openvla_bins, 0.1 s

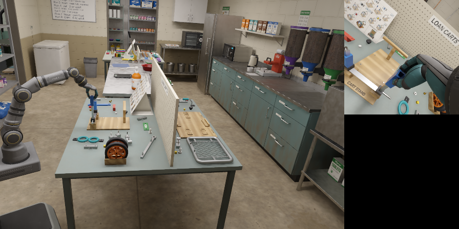R -551 -119 1700, -12 83 54, 97 0 23, 17, tips 13 23 105, 17 53 105, 4 52 106. Base. Camera 831, 8 -92 -38

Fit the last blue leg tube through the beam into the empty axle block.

128 130 129 128 128 128 8 128 128 128 128 128 128 128 128 128 128 128 128
